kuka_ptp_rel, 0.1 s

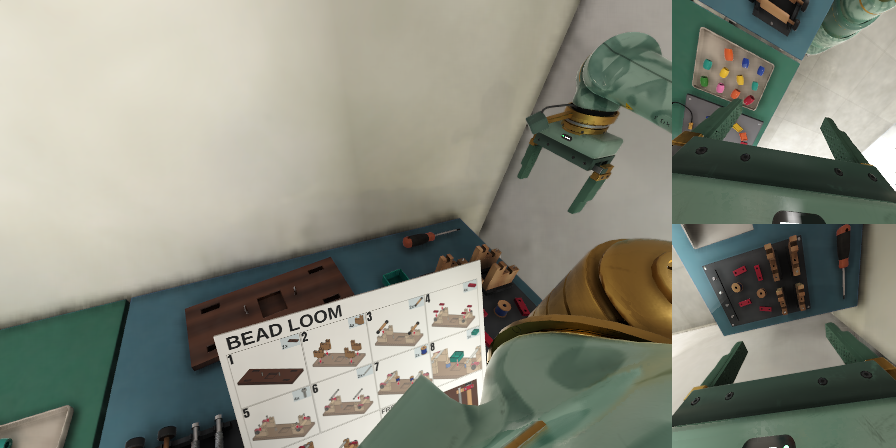R joints 96 115 -82 93 133 -126 -45, 183 -676 303, -1 -1 -100, 92 -40 -1, 110. L joints 98 71 -84 126 144 -125 0, 342 309 310, -7 0 -100, -99 16 7, 110. Torso joints 427. Base. Head -42 41. Camera 102 -58 626, 56 -50 -66, -66 -75 0

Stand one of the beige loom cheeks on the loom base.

SET_base({forward 3.4, left -4.0, turn_left 0.07})
